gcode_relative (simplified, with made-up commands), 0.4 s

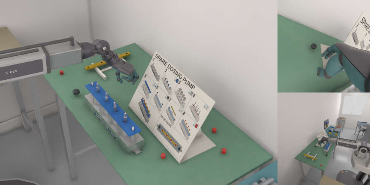R 755 -57 96, 0 1 -100, 86 -51 -1, 41, tips 16 22 121, 23 78 123, 6 78 122, -9 31 77, -18 32 69. Base. Camera 86 -1389 1220, 38 68 -63, 87 -49 -1

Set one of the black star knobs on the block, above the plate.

G91 G1 X29.3 Y12.5 Z-13.0 A0.0 B0.2 C-16.5 S57.3
M100 (index) -0.1 1.0 0.1
